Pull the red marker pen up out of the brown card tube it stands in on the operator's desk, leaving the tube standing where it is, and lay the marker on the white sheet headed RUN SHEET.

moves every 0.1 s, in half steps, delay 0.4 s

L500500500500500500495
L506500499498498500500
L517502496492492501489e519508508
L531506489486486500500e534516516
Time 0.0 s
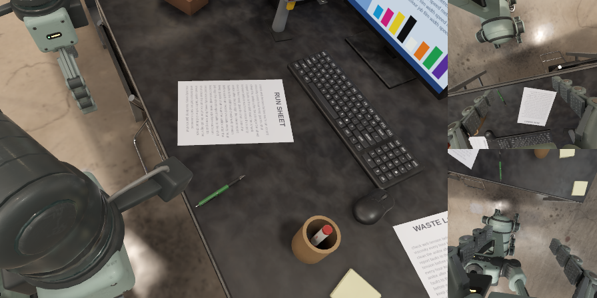C560 R476597266500600500543500410116e428576208 L442614346500600500457500590116e363581361

L544510487482480502484e544522519
L550512484478476501500e549522516
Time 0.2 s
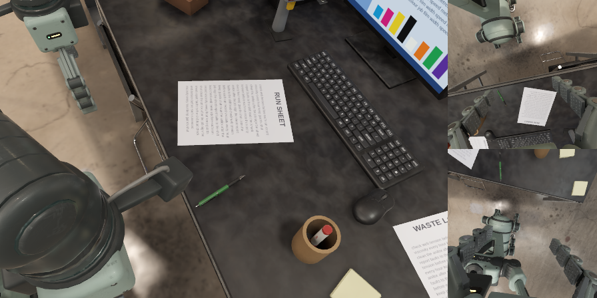C560 R475597266500600500543500410116e428576208 L443614346500600499456501590116e364581361

L554512482476474501494e543520509
L554514482474474501500e540518506
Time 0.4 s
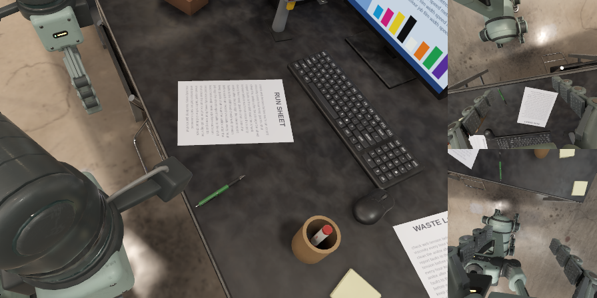C560 R475597266500600500543500410116e428576208 L446615345500600494452505587111e368582363

L554516482474474499494e536518506
L554516482474474499500e531520508
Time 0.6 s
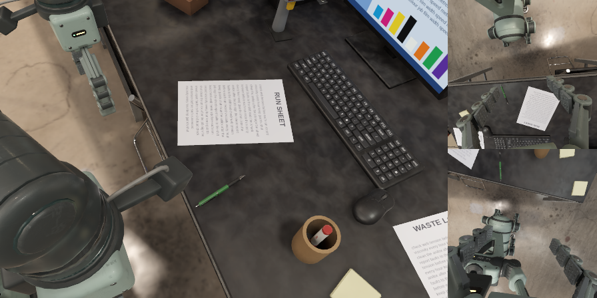C560 R475597266500600500543500410116e428576208 L450616343499599488446510583100e370584364

L555518480474474501495
L555518480476474501500
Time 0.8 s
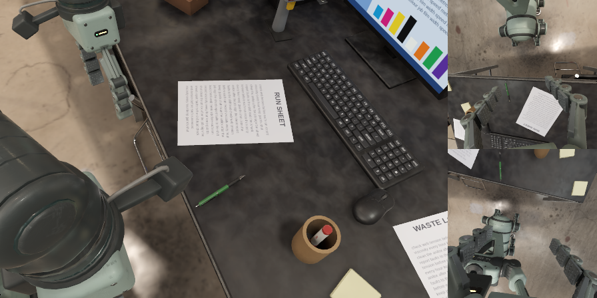C560 R475597266500600500543500410116e428576208 L456617341500598478437517576094e376586365

L552518482476474499494
L553520480474474499500
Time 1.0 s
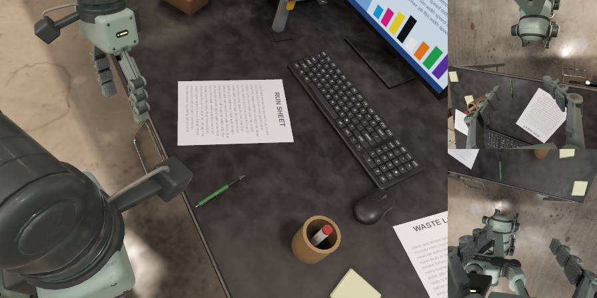C560 R476597266500600500543500410116e428577208 L464619338503594467428525565089e382589366

L553520480474474501494
L552522482474474501500
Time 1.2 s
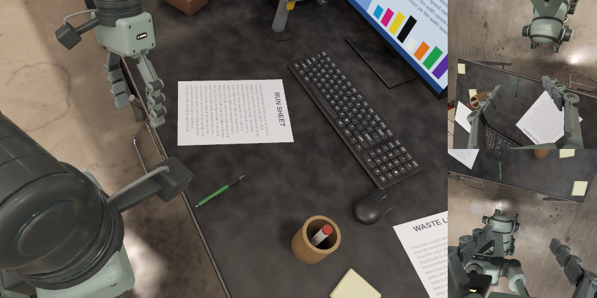C560 R476597266500600500543500410116e428577208 L468621337505592460423529557084e384590366

L551522480474474499494
L551522480476474499500
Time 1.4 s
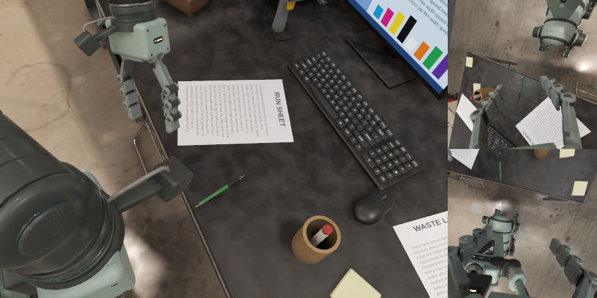C560 R475597266500600500543500410116e428577208 L476624334510586450417535544078e388594368

L551522480476472501495
L551522480474472501500
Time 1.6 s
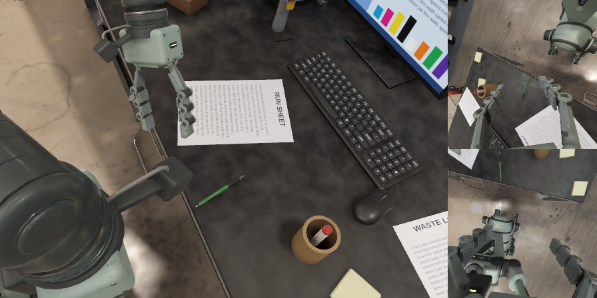C560 R476597266500600500543500410116e428577208 L482626331514581443413537531073e390597369

L551522480474474499494
L551524480474474499500
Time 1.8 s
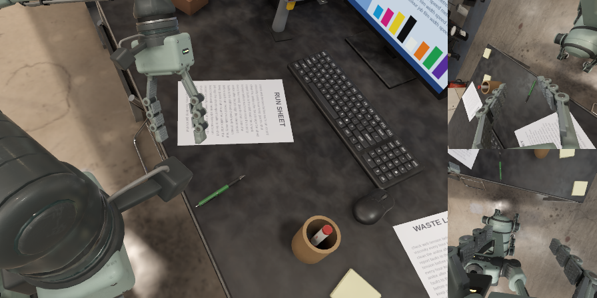C560 R475597266500600500543500410116e428577208 L487628329520576438410540519067e392600371

L551524480474474501494
L551524480476474501500e509516507
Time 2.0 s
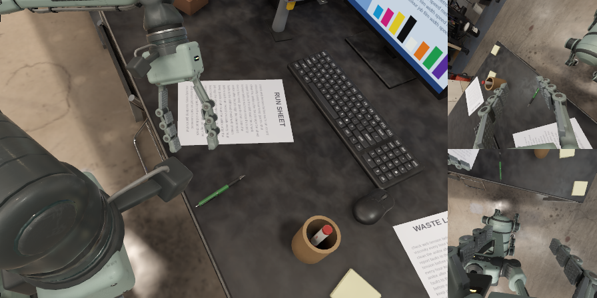C560 R476597266500600500543500410116e428577208 L493631327526569433408540505063e393602373

L549524477476474499497
L549524477474472499500
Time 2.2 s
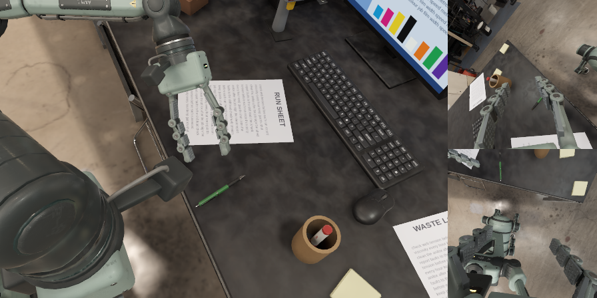C560 R476597266500600500543500410116e428577208 L499634324533563429408539492057e394605374

L549526479474472501500
L549526479476474501500
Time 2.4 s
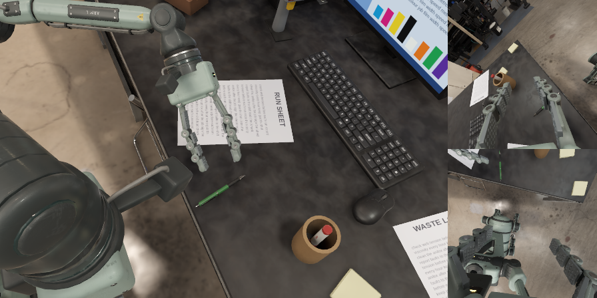C560 R476597266500600500543500410116e428576208 L505636322539556427409537479052e396607375

L549524477476474501500
L549524477474474499500
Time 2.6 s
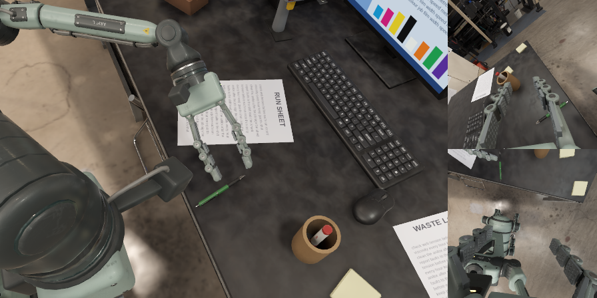C560 R475597266500600500543500410116e428576208 L510639319547549427412534466049e397609376

L547526475476474499500
L547526475476472501500
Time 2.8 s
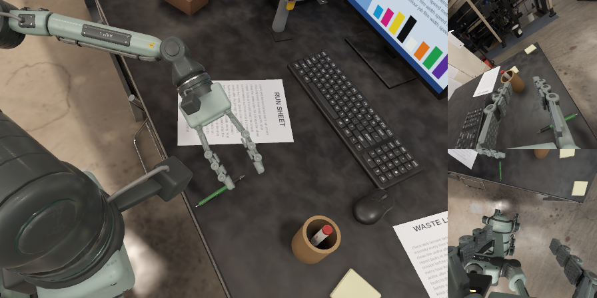C560 R476597266500600500543500410116e428576208 L514641318552544427415530457049e398611377

L547522475474472501500
L545522475476474499500
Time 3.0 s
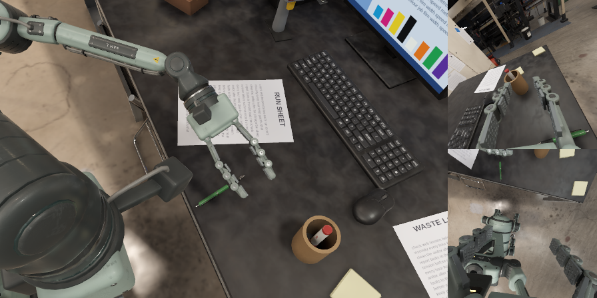C560 R475597266500600500543500410116e428576208 L521644314561536429421524444049e401616377

L543522475478476500500
L537518478480480500500
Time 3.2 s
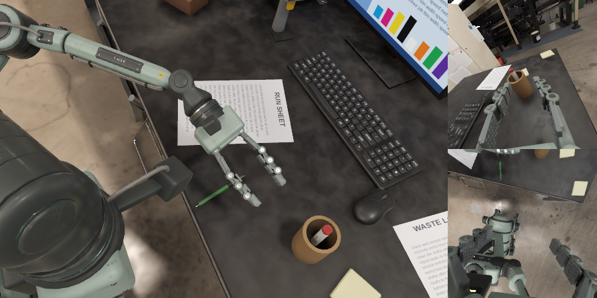C560 R476597266500600500543500410116e428576208 L525647312566531432425519436049e403617377

L526512483486484500500
L515506490492490499500
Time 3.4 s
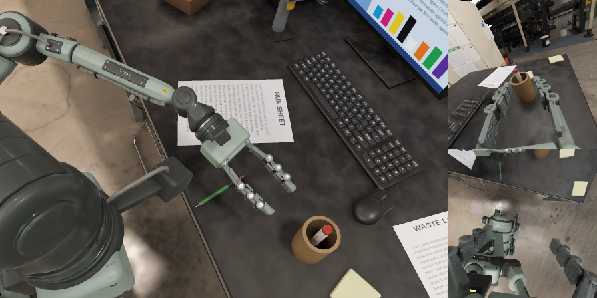C560 R476597266500600500543500410116e428576208 L532650309574524437434510426049e407623377

hold
hold
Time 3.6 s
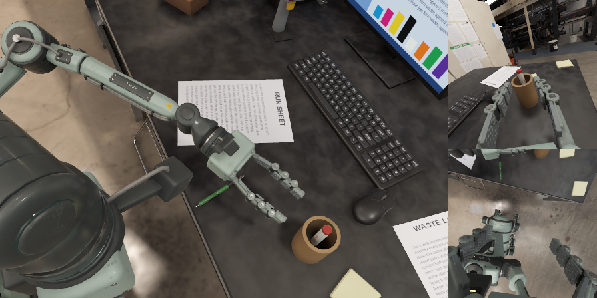C560 R476597266500600500543500410116e428576208 L536652306579520442440503420049e410628376

hold
L502500498
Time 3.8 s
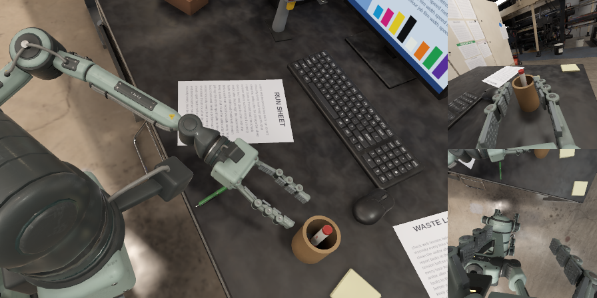C560 R476597266500600500543500410116e428576208 L538653305581518444444500417049e412630375

L513504489
L529506479
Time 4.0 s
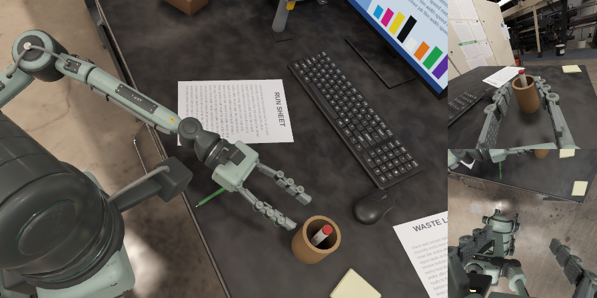C560 R476597266500600500543500410116e428576208 L538653305581517445444500417049e412630375

L541508472
L546510471500500500482
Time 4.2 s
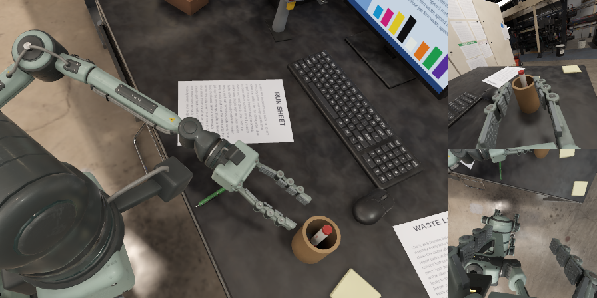C560 R475597266500600500543500410116e428576208 L538653305581517445444501417049e412630375

L539510474
L528506481
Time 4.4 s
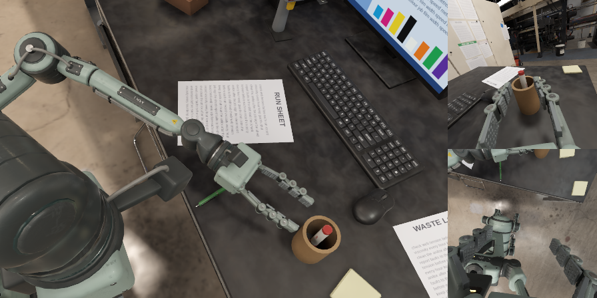C560 R475597266500600500543500410116e428576208 L540653303581517444443501418049e413631374

L515502492
hold
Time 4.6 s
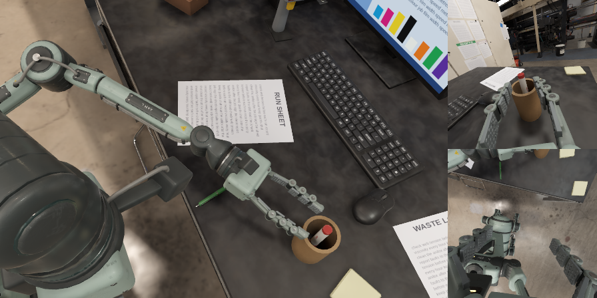C560 R476597266500600500543500410116e428576208 L546655299581517444443500418049e419633367

L500500500
L500500500500500500469
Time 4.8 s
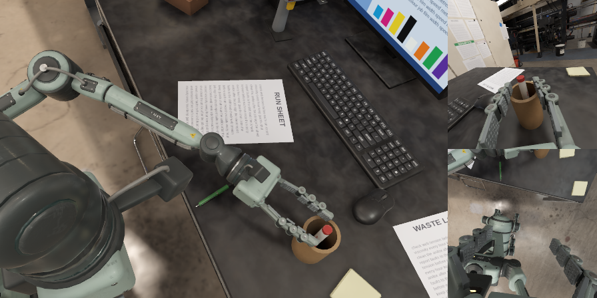C560 R476597266500600500543500410116e428576208 L549655297581518444443500418043e421633365

L500500500
hold
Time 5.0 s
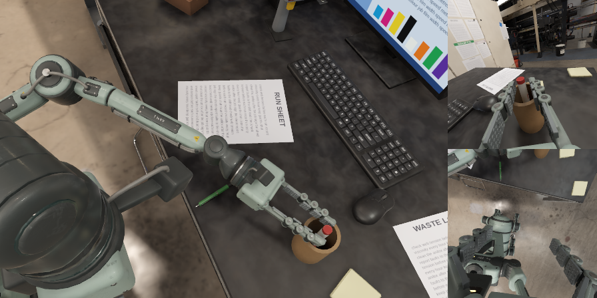C560 R476597266500600500543500410116e428576208 L550655297581517444443501418031e422634363

hold
hold
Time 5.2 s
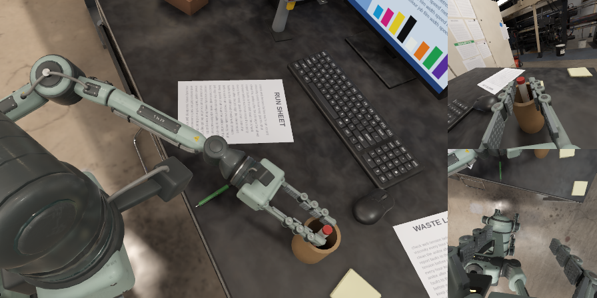C560 R476597266500600500543500410116e428576208 L550655297581517444443500418025e422634363

hold
L500496500
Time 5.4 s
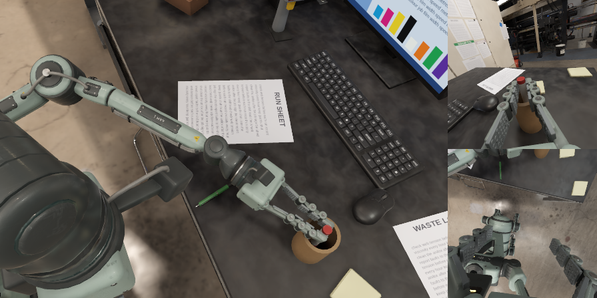C560 R476597266500600500543500410116e428576208 L550655297581517444443501418016e422634363

L500480500
L500460500
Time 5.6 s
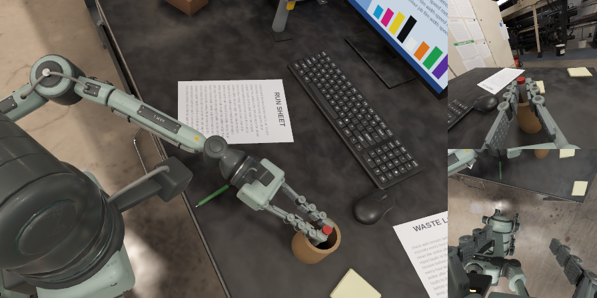C560 R476597266500600500543500410116e428576208 L550655297581517444443501418015e422634363

L500436500
L500418500e487432472
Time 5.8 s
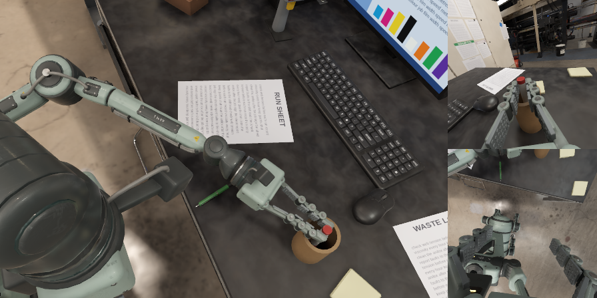C560 R476597266500600500543500410116e428576208 L550655297581517444443501418015e422634363

L498410500
L500412500500498500500
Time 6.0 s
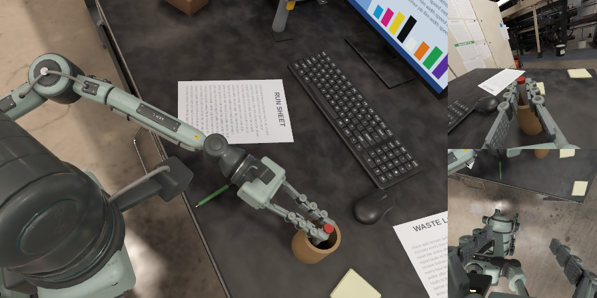C560 R476597266500600500543500410116e428576208 L550651297581517444443500418015e422631362

L500430500
L500450500
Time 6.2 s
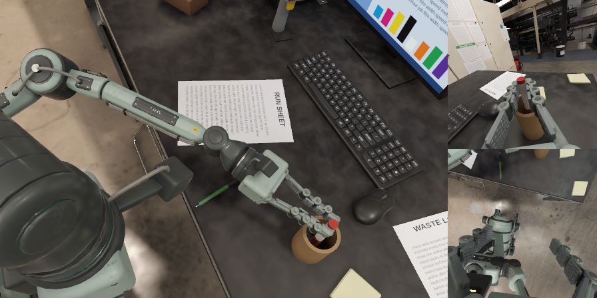C560 R476597266500600500543500410116e428576208 L550642297581517444443500418015e421624359

L500474498
hold
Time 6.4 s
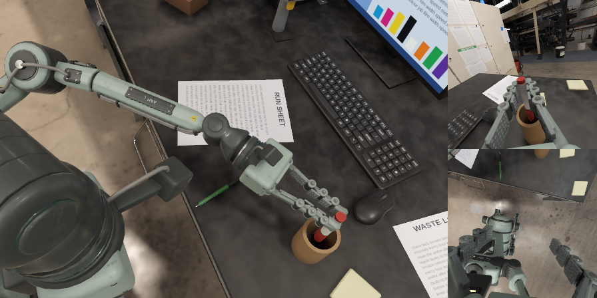C560 R475597266500600500543500410116e428576208 L550632297581517444443500418015e419617356

hold
hold
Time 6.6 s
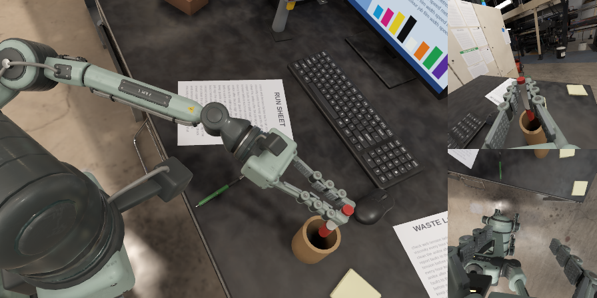C560 R475597266500600500543500410116e428576208 L550626297581518445444500417015e418613353

L493498511506504503500
L486498521512508503500
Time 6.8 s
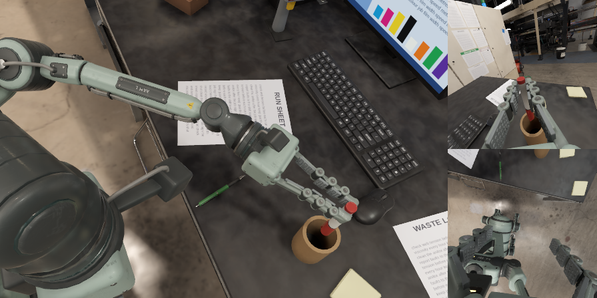C560 R476597266500600500543500410116e428576208 L550625296581518445444500417015e418613353

L476496534517512506500
L467498541523516509500
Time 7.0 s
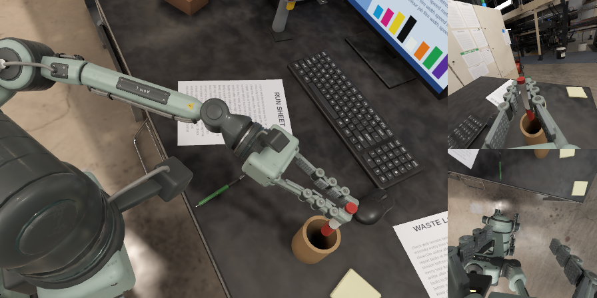C560 R476597266500600500543500410116e428576208 L550625297581517445444500417015e418613353

L462498548529518511500
L462500550531518512500
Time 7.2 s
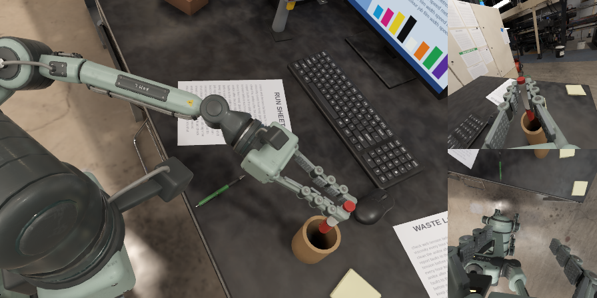C560 R476597266500600500543500410116e428576208 L548625299580521443441503419015e417612353

L462502550529520511500e493502507
L460506550529520511500e501510510
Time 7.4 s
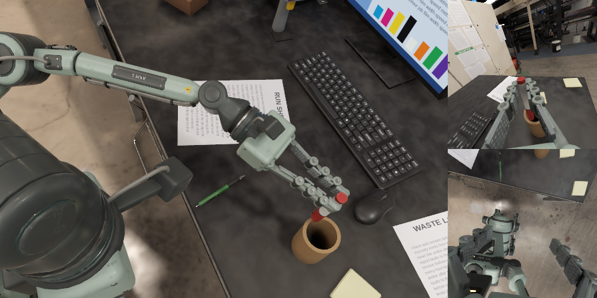C560 R476597266500600500543500410116e428576208 L545625303575528441436508423015e415609354

L462510552531520512500e504512504
L462510552531520510500
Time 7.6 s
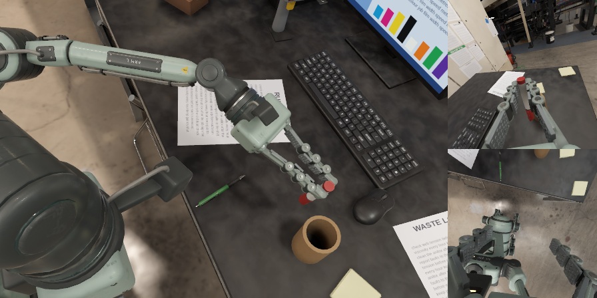C560 R475597266500600500543500410116e428576208 L542625308571536440432513428015e414608354

L462514550529520509500
L462516550531520512500
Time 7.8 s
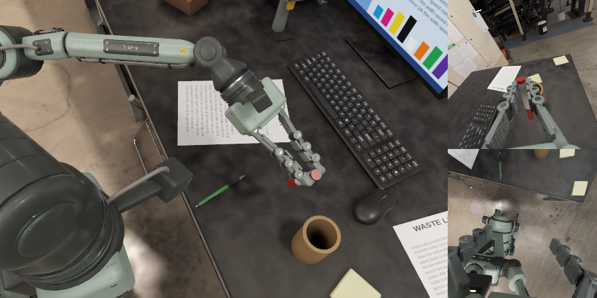C560 R476597266500600500543500410116e428576208 L538625313565545439427518435015e413607355

L462518548531520512500
L462520548531518512500
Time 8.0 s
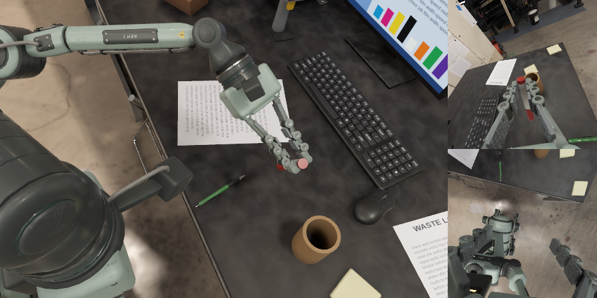C560 R476597266500600500543500410116e428576208 L532626321557557441420523445015e414609356

L462522550531518512500
L462522548531520512500
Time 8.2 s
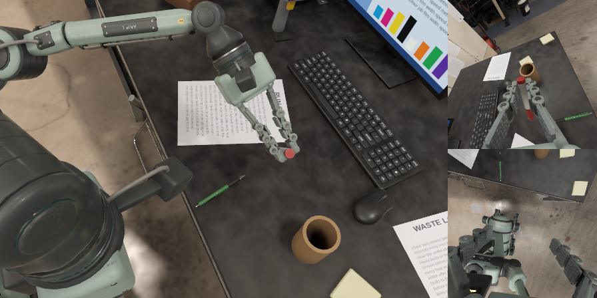C560 R475597266500600500543500410116e428576208 L529628325553563443416525451015e414609355

L463524546529520511500e519520488
L462528548529520511500e513516493
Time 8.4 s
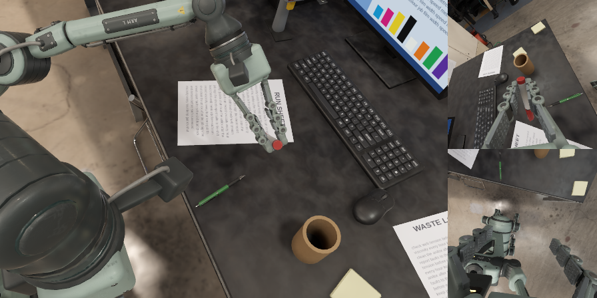C560 R476597266500600500543500410116e428576208 L524630332544573448411528463015e416610353

L464530548531520512500e507506495
L465530546531520512500e500498502
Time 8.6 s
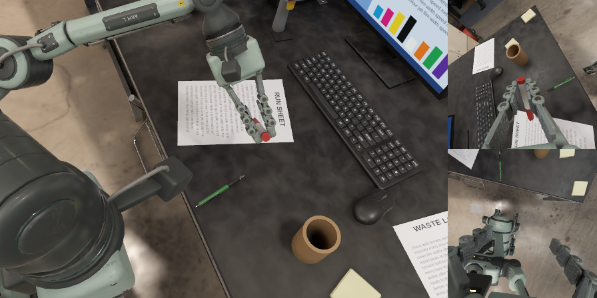C560 R476597266500600500543500410116e428576208 L520632338538580454408528473015e417611351

L465532544531520512500e491494511
L467534547531520512500e485492512
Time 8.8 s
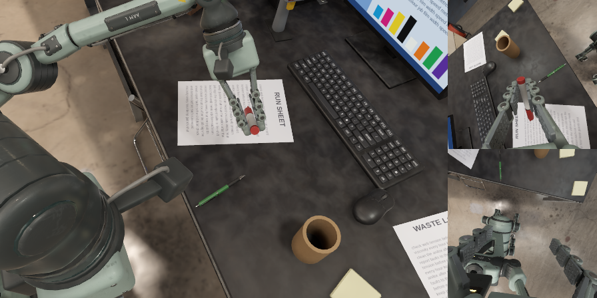C560 R476597266500600500543500410116e428577208 L516635343532586461405527482015e419613351

L469534543529518509500e482486514
L472534537527518509500e482488518
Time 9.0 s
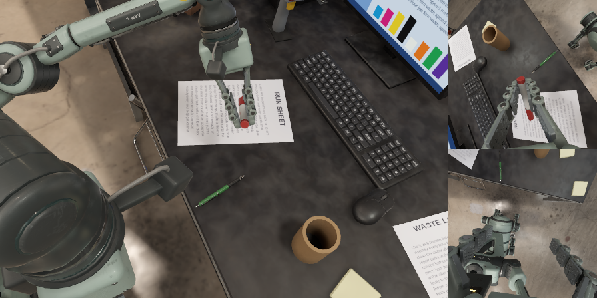C560 R476597266500600500543500410116e428576208 L512638349525592469403524493015e418612351

L479528528521514508500e486494517
L486520519513508506500e492498513
